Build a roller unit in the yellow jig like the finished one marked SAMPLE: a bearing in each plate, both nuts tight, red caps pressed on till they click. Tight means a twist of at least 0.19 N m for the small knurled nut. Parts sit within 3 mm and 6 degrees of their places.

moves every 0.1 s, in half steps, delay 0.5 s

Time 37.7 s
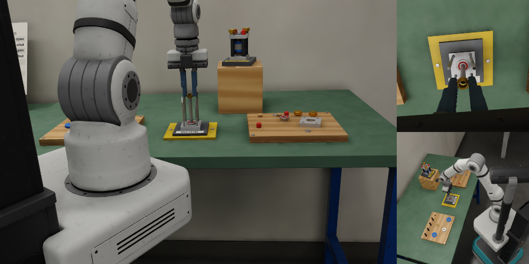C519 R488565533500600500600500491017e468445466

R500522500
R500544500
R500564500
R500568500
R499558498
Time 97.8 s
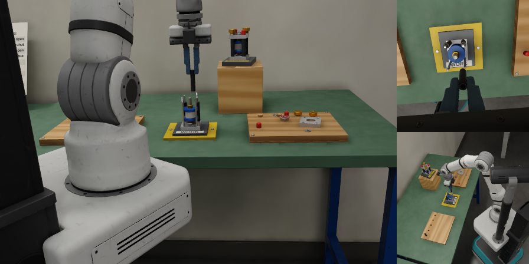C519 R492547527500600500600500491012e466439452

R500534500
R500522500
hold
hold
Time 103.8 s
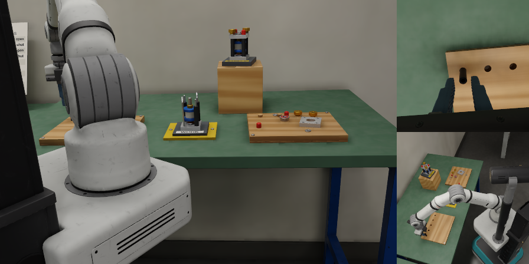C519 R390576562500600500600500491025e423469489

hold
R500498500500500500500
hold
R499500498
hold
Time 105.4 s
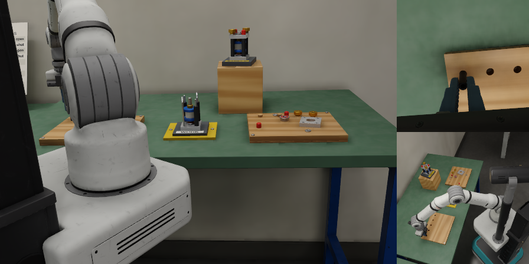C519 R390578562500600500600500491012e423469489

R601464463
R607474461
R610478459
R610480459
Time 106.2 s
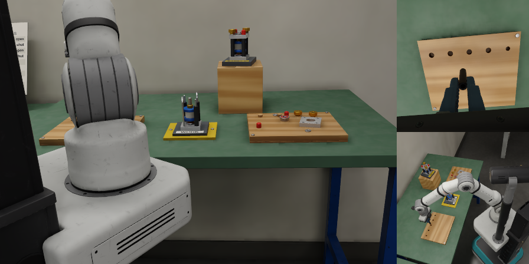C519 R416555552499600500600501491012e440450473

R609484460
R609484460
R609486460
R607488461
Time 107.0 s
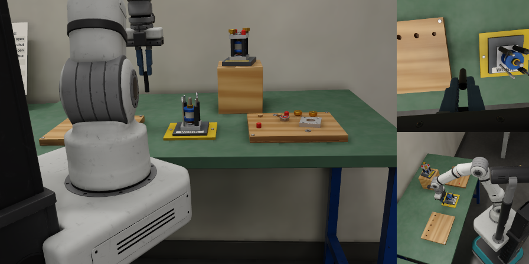C519 R460548536499600501600501491012e456440457

R506500499
hold
hold
R500518500
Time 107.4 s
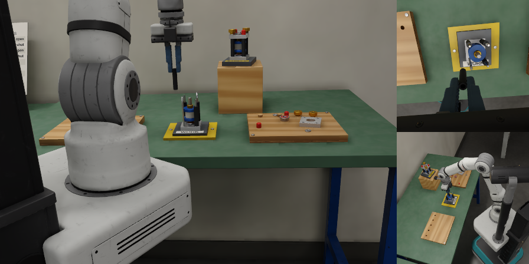C519 R481546528499600501600501491012e463438451

R500534500
R501534502
R500522500
hold
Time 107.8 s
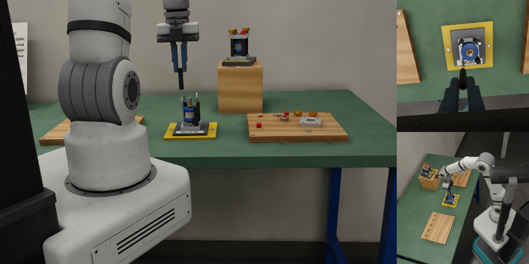C519 R483546528500600500600500491012e463438451

R500502500
hold
hold
R500516500
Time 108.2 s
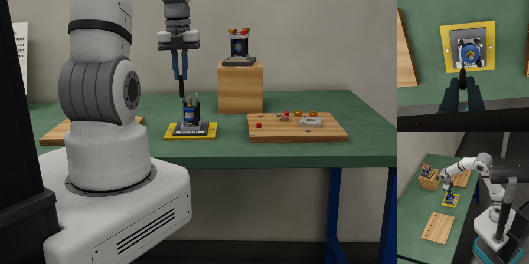C519 R483552528500600500600500491012e464439454

R500534500
R500552500
R500560500
R499564498
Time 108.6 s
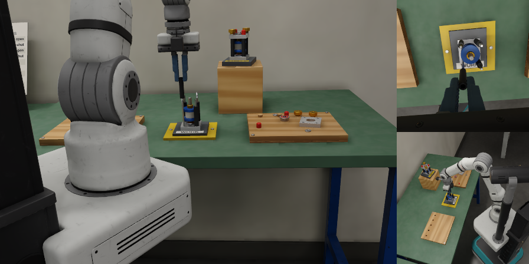C519 R483552528500600500600500491012e464439454

R500560500
R499546498
R499532498
hold
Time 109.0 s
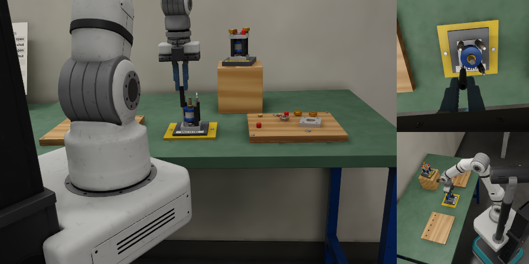C519 R483560528500600500600500491012e465441458

R500504500
hold
hold
R500500500500500500515
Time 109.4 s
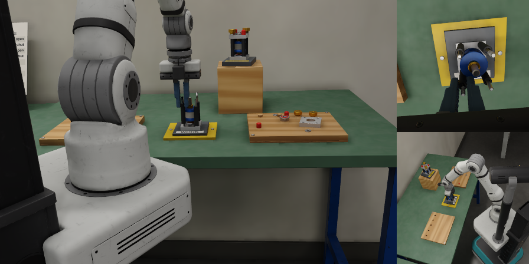C519 R483572528500600500600500491012e467445466

R500500500500500500509
hold
hold
hold
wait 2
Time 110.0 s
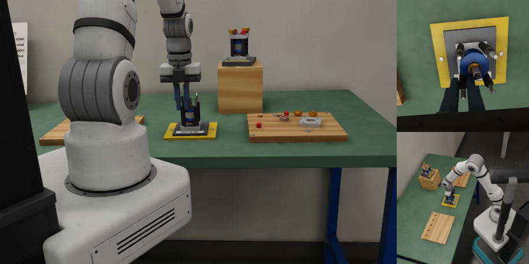C519 R483573528500600500600500491015e467446467

hold
R500484500
R500466500
R500438500
R509420499500500500540
R546436499500504500540
R589470497500508500540
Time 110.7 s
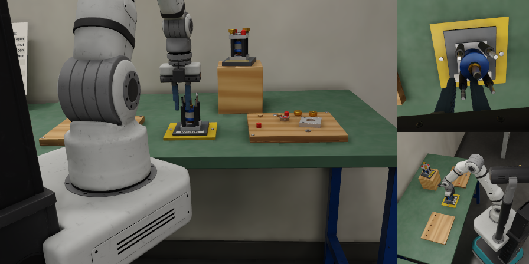C519 R483573528500600500600500491021e467446467

R615502499498510501539
R621518497498510501500
R620526496500510500500
R623530496501508497500
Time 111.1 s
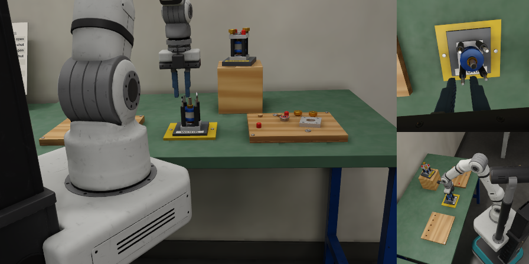C519 R484559528500600501600500490026e466441458

R623534496499508498500
R621536497499510498500
R621536497502510499500
R621536497502510499500
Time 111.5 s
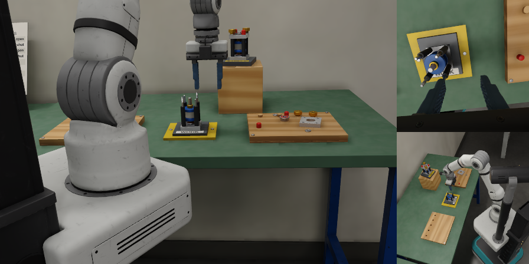C519 R508560527499600500599501483062e478445462

R621536497499510498500
R619538498499510498500
R616538498501510497500
R608536495501508497500
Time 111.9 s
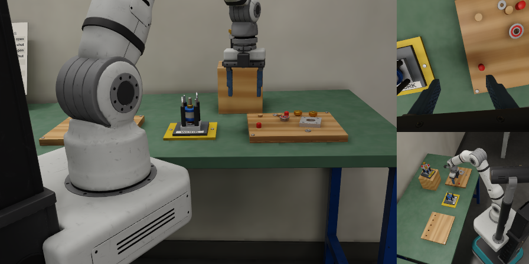C519 R534567527499600500597501477069e492454467

R581528497499506498500
R553518500500504500500
R526508501
hold
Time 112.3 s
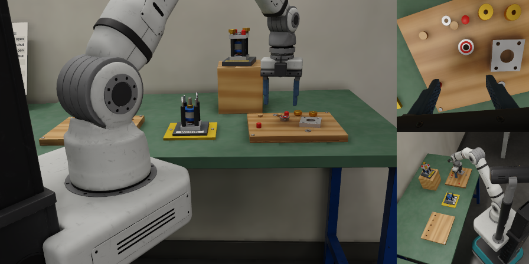C519 R556573526499600500595501470069e504463470

hold
hold
hold
R500516500
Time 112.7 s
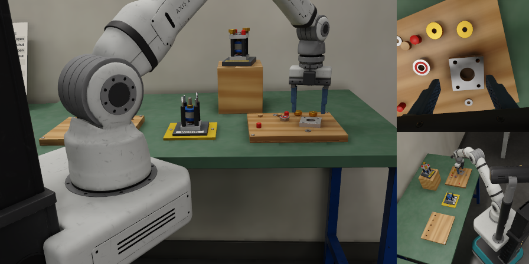C519 R574579526499600500594501466069e515474472

R500532500
R500538500
R500530500
R499516498
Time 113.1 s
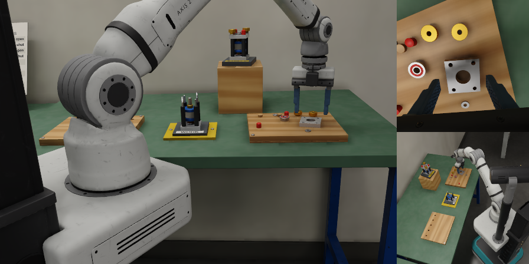C519 R575580526499600501594501466069e516474472

hold
R500500500
R500500500499500498460
R500500500499500498460
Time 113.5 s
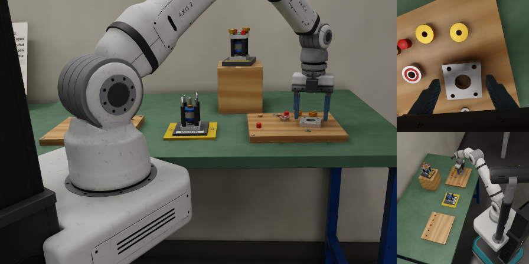C519 R575586526499600500594501466069e517478473

R498498501500500500460
R500498500500500500460
R500498500502500499490
R499500498502500499490
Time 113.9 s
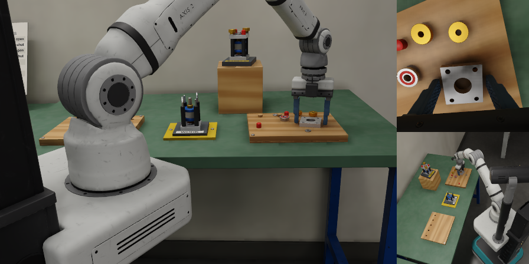C519 R575587526500600500594500466068e517478473

R499498498500500500490
hold
hold
hold
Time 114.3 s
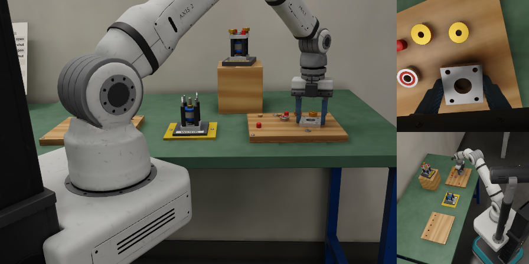C519 R575587526500600500594500466057e517478473

hold
R496486500
R489470502
R465450504500498500500
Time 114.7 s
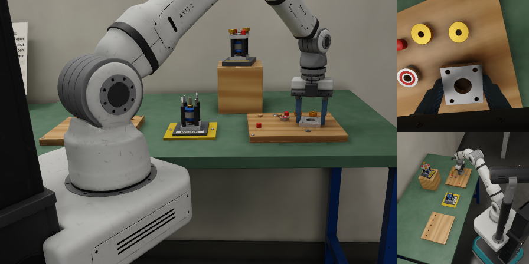C519 R575587526500600500594500466057e517478473

R438438505500494500500
R413436509500492500500
R396444512500492500500
R389456511498490501500
R384462511499490503500
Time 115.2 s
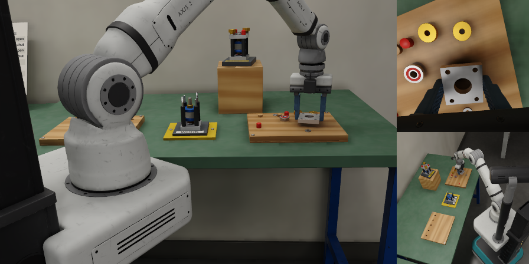C519 R572582526500600501594500466057e514473472

R382468512499490503500
R382470512500490500500
R382474515500490500500
R381476513501490502500
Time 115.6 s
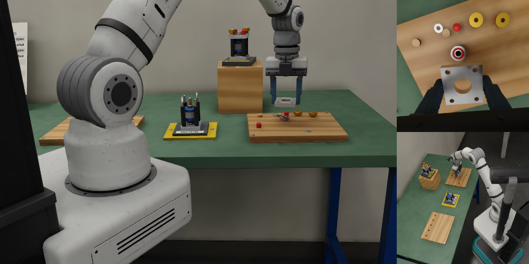C519 R554571528501600501596499471057e504463470

R381478513499490503500
R381480513498490501500
R385484513500490500500
R391486512501490502500
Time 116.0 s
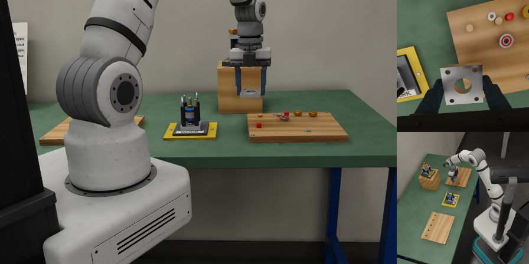C519 R529564531501600500598499479057e489453468

R417488508501492502500
R447494505
R477496504500498500500
R494498501
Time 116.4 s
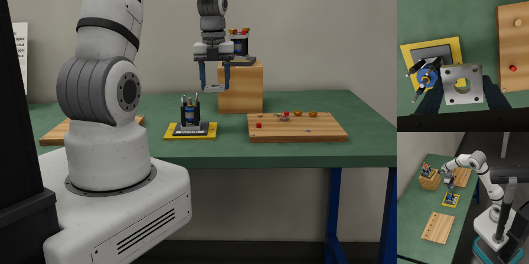C519 R504560534501600500599499486057e476446465

hold
R500500500
R499502498
R498514492498500501500
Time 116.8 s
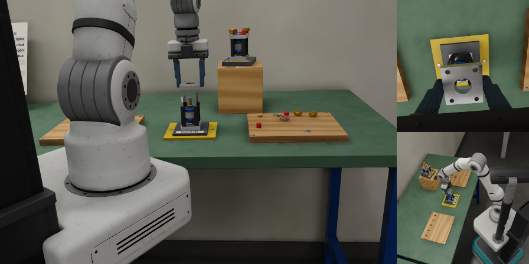C519 R488558535501600501600500491057e467444463

R499526487
R500528488
R500522496
R499516498
R500514500
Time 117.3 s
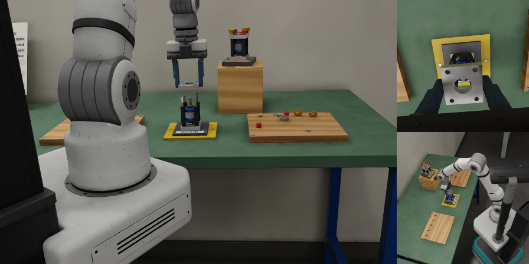C519 R488559535500600500600500491057e467444464

R500508500
R500502500
hold
hold
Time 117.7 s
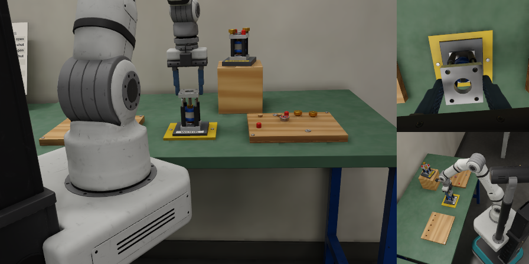C519 R488564533500600500600500491057e468445466

R500510500
R500520500
R500522500
R500518500
hold
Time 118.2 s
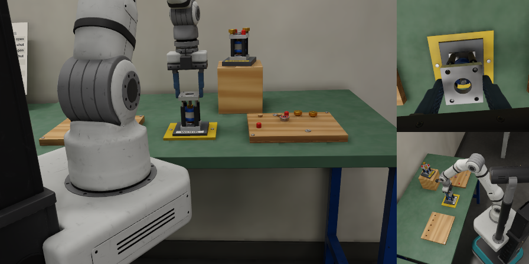C519 R488566533500600500600500491057e468446466

hold
hold
hold
R500500500500500500514
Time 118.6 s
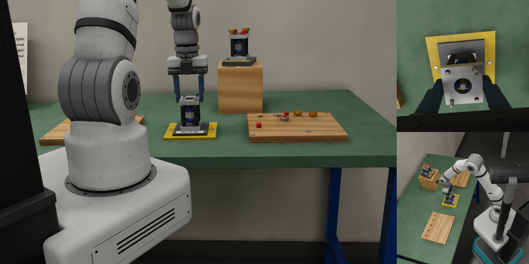C519 R488570533500600500600500491057e469447468

R500500500500500500509
hold
hold
hold
hold
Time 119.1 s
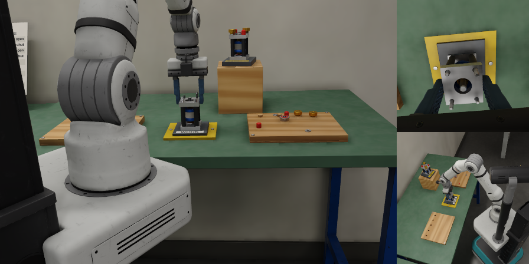C519 R488570533500600500600500491057e469447469

hold
hold
R500486500
R503470501
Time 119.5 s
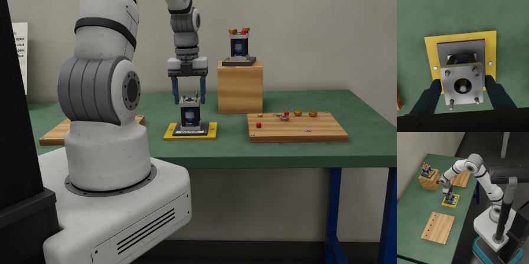C519 R488570533500600500600500491066e469447469

R521450500
R545444502500500500476
R580464502
R607492505
R620516507
R620528507
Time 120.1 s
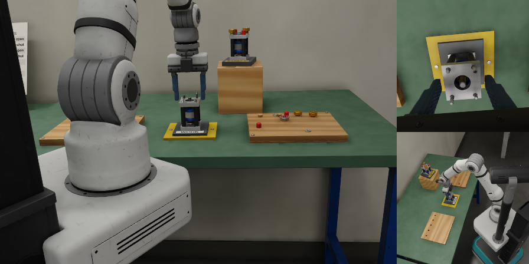C519 R489565533500600500600500491066e469446466

R616534505
R616538505502500499500
R614544506
R611546505
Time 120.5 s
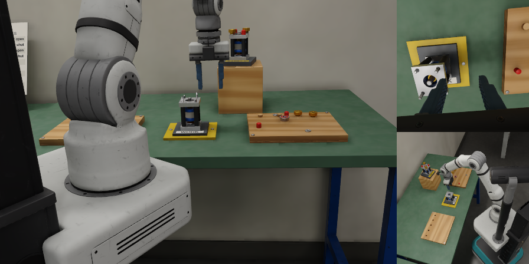C519 R510561534500600500600500491042e478448467

R609546504
R602544506
R576534504
R548522503
